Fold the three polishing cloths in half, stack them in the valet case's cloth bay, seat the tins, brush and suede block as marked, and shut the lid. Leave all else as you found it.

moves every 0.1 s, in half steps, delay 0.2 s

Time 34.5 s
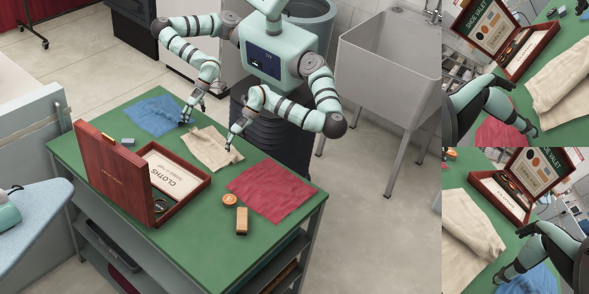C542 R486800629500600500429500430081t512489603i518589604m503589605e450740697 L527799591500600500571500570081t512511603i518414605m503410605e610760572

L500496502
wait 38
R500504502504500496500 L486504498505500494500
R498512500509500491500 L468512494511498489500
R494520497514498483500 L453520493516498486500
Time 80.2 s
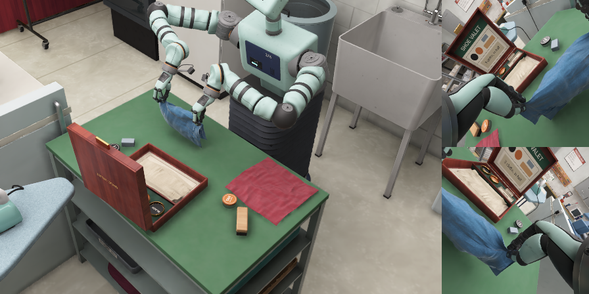C542 R458789634500600501434501425002t511531603i516541605m503549604e444738721 L494789602500600500566500575000t513471604i521462604m504455604e572758578

R536512411498494500500 L543512418500494500500
R516522413 L523520418498494500500
R488534424498498500500 L492534425
R465542434 L467542434
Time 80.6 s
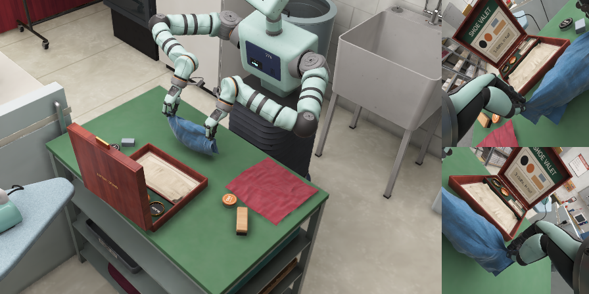C542 R465791616500600501437501423002t511531603i516541605m503549604e447740705 L504791585500600500563500577000t513471604i521462604m504455604e585761574

R452540442496500502500 L456538441
R450534446496500504500 L454530445496500504500
R451524448493500505500 L453524448493500505500
R453520448491500505500 L455520449493500505500
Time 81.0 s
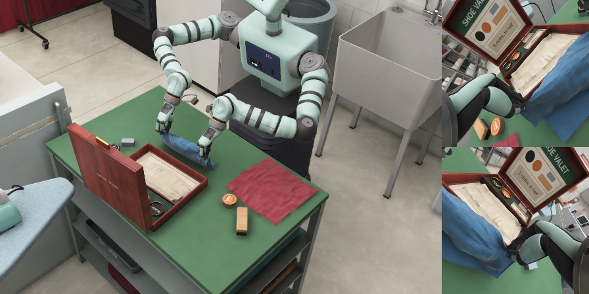C542 R458800601500600500437500422002t511531603i516541605m503549604e452748693 L497800570501600500563500578000t513471604i521462604m504455604e585767575

R453520450491500507500 L457520451491500507500
R455524453489500509500 L457522453489500509500
R457526457489500509500e530524465 L459524455489502509500
R458526459487500511500 L462526460489502511500
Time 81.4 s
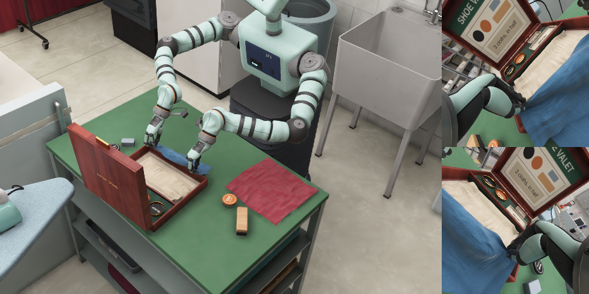C542 R448805588496600496437494422002t511531603i516541605m503549604e457754684 L487805557497600495562506578000t513471604i521462604m504455604e579771578

R462522462487500511500 L466522464489500511500
R467520468489500509500 L469520468489500509500
R471518473491500507500 L473516471491500507500
R473516475491500507500 L475514475491500507500
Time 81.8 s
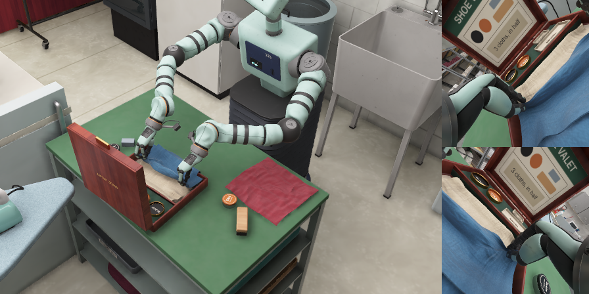C542 R440812577490599487438483423002t511531603i516541605m503549604e466761675 L478812546490599487562517577000t513471604i521462604m504455604e571774582

R474512479491500507500 L476512479493500507500
R477510485493500505500 L482508482493500505500
R488504497 L491502491
R497500506
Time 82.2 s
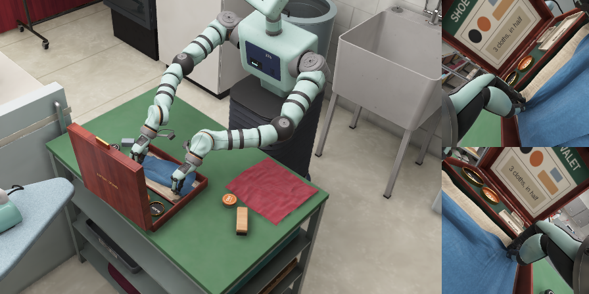C542 R434816571486597482439477424002t511531603i516541605m503549604e478764666 L473816540486597482561523576000t513471604i521462604m504455604e566774585

R499496510498502504500
hold
R501496510500500500500 L500498504
hold
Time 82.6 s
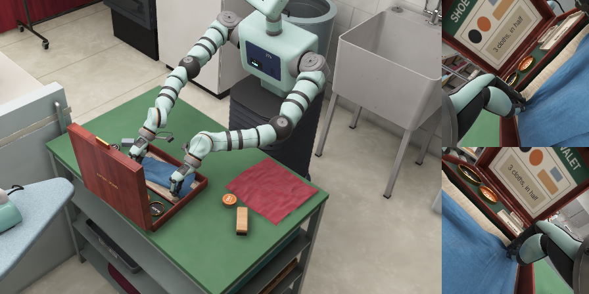C542 R433816570485597481439475425002t511531603i516541605m503549604e480765665 L472816540486597481561524575000t513471604i521462604m504455604e566774585

hold
hold
hold
L502496504
hold
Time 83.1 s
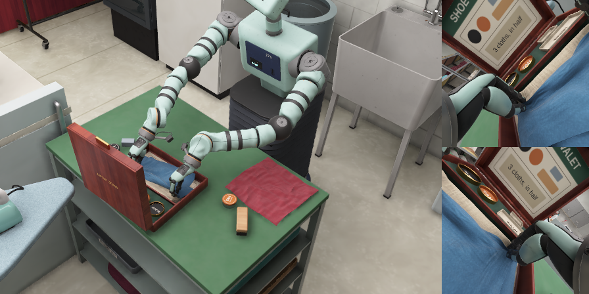C542 R433816570485597481439476424002t511531603i516541605m503549604e480765665 L472816540486597481561524575000t513471604i521462604m504455604e565774585

R505496509 L501496506
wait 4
Rt503508498i501495498m500503501 Lt501488497i496505498m500497501
R505494511t502487503i502518504m500519504 L502494504t500510502i498484504m500479504
R505492511t502465502i501539502m500533503 L504494504t500532501i499460503m500464503
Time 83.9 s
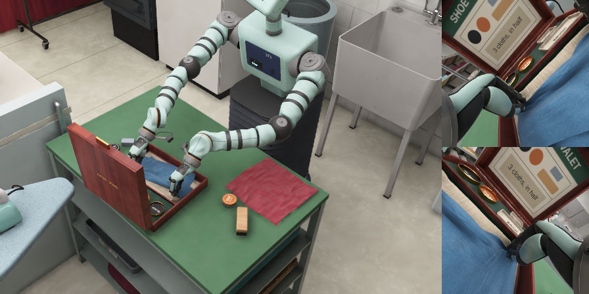C542 R433816570485597481439476424002t511531603i516541605m503549604e480765665 L472816540486597481561524575000t513471604i521462604m504455604e565774585

R505492511t501459499i500541500m500534500 L504492504t500539499i501456501m500463500
R505486511i500531496m500523498 L503488506i499468497m500476497
R505480509i500516496m500519497 L502480504i498481496m500484497
R505470509502500498500i500510497m500514497 L502470502502500500500m500489497
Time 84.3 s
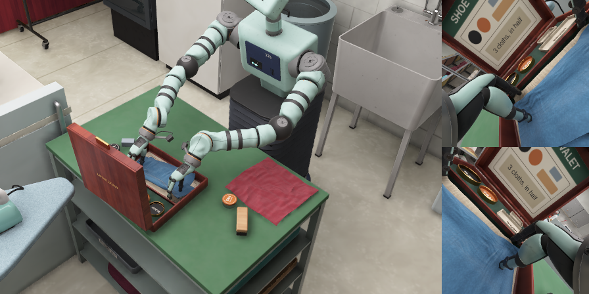C542 R434815571485597481439476425067t512498605i518577608m503578607e476764667 L472815541486597481561524575066t512502606i520424608m504421608e566774585

R507462509i500504499m500503499 L504462504m500496499
R507458509m500498500 L505460507m500501500
R505464509 L505466507500500498500
R505478509 L503478506
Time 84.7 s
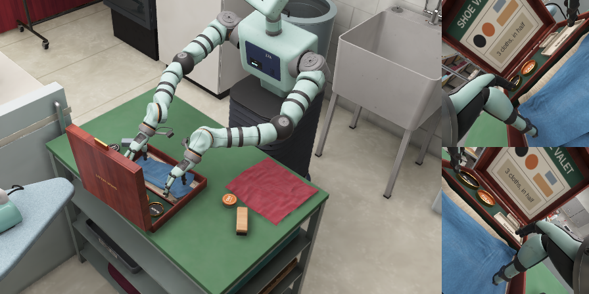C542 R434810571485597482439477424081t512489603i518589604m503593604e473762669 L472810541486597482561523576081t512510603i518413605m503408605e567772584

R503490506
L500496502
hold
hold
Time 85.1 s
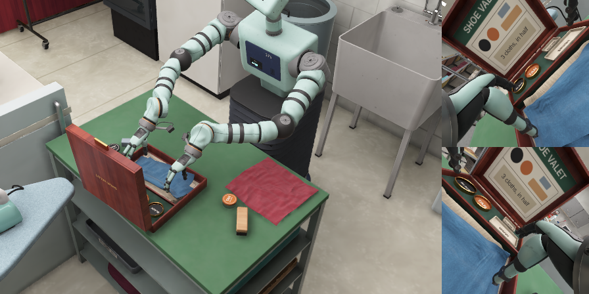C542 R434806572485597482439477424081t512489603i518589604m503590605e471759670 L473806542486597482561522576081t512510603i518412605m503410605e567771583

hold
hold
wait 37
R505496509502500498500 L504496504502500500500
R512494515507500495500 L509494511506500497500
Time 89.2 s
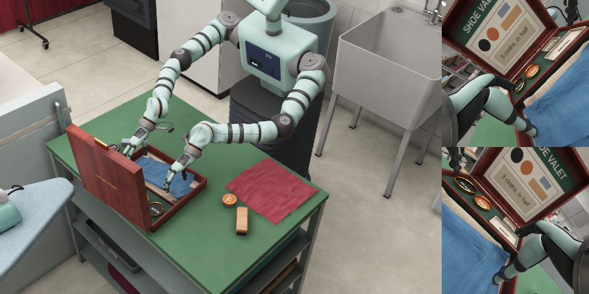C542 R434806572485597482439477424081t512489603i518589604m503590605e471759670 L473806541486597482561522576081t512510603i518412605m503410605e567771583

R521492525511500491500 L518492520511500491500
R534492536518500486500 L527492531518500484500
R543492545524498481500e485484510 L532492538524500481500e496484496
R549490550527498477500 L535490544527500479500
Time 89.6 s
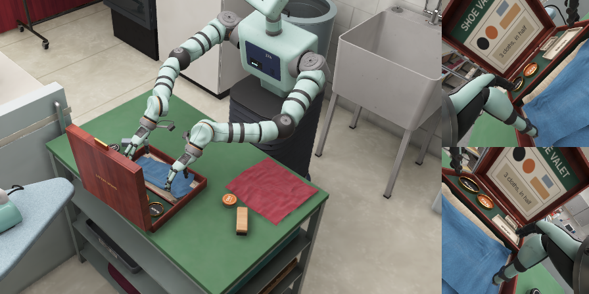C542 R437805574489599487438483423081t512489603i518589604m503590605e470759671 L475805544489599487562517577081t512510603i518412605m503410605e568770583

R549490550527500477500 L537490544527498477500
R541496543524500481500 L532496538525498479500
R531506532520500484500 L523506529520500484500
R518526518511500489500 L514524516
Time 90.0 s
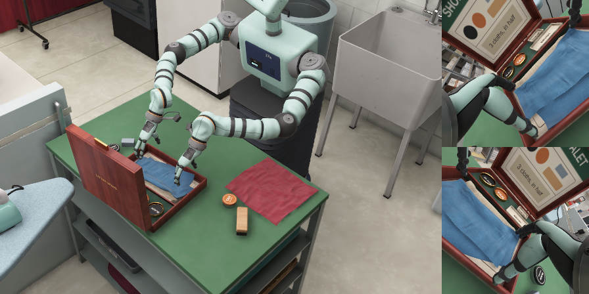C542 R447804584505600506438507422081t512489603i518589604m503590605e465755675 L482804553505600506562492578081t512510603i518412605m503410605e569768581

R507540509 L506540505
R504536504 L502538502
R502528502 L502528504
R502522502 L502522504500500500500
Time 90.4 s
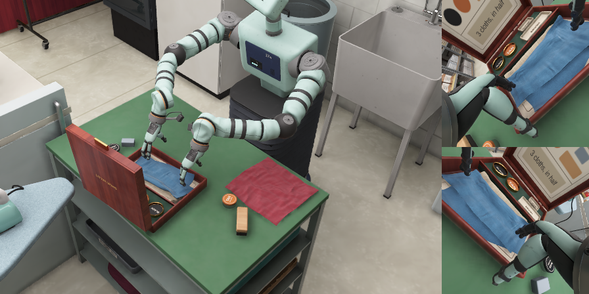C542 R451811589512598515439519423081t512489603i518589604m503590605e465759675 L486811556512598515561481577081t512510603i518412605m503410605e569771582

R502518504 L502516504
R497508508 L503508512
R495500509 L506502519
R493500509m500500501 L507500523
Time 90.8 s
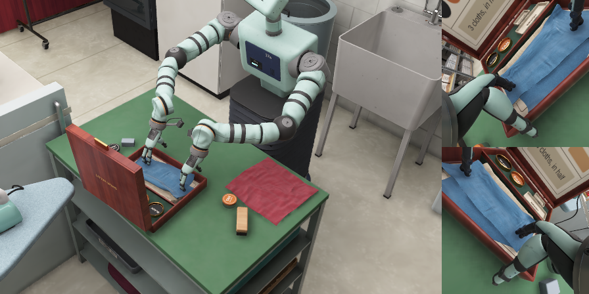C542 R451816589512598515439519423081t512489603i518589604m503590605e466761675 L486816557512598515561481577081t512510603i518412605m503410605e569773583

R491498509 L505500523
L502500514
Rm498500500 Lm501503501
hold
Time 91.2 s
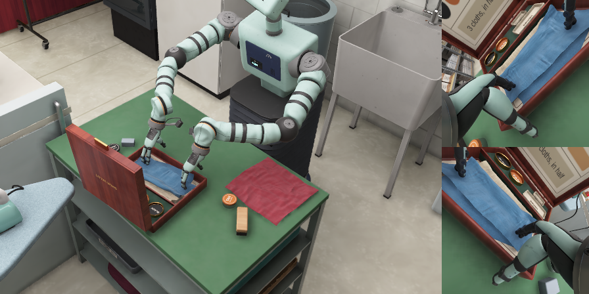C542 R449816590512598515439519423081t512489603i518589604m505590605e465761676 L487816561512598514561482577081t512510603i518412605m503408604e571774582

Lm501504502
Lm501505502
L499500506
hold
Lm502505501
Lm502506501
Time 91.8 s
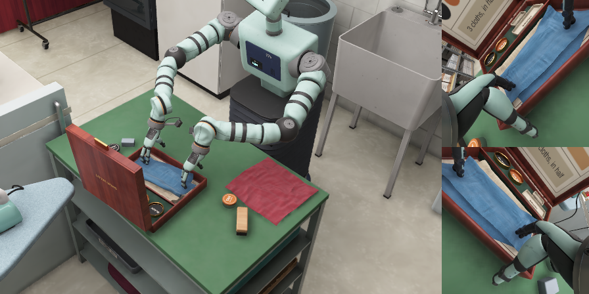C542 R449816590512598514439519423081t512489603i518589604m504590605e465761676 L487816561512598514561482577081t512510603i518412605m503409605e570774582

hold
Rm498499501 L502500504
hold
hold
Rm498500500 L500500504502500498500
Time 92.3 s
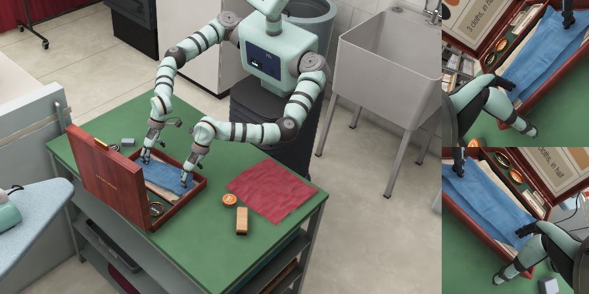C542 R449816590512598514439519423081t512489603i518589604m504590605e465761676 L487816561512598514561482577081t512510603i518412605m504411605e570774582

R500500504
hold
Rm499500500
hold
Lm500503501
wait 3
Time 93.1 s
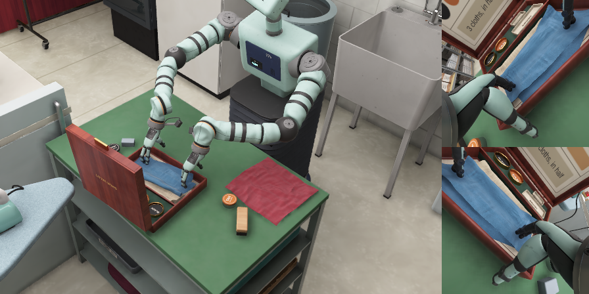C542 R449816590512598514439519423081t512489603i518589604m503589605e465761676 L487816561512598514561481577081t512510603i518412605m504411605e570774582

L496500496
R502500502 L491500489
R502500500 L490500485m501500500
R502498500 L490500483m500496500
R502498498m500501500 L488500483m500494499
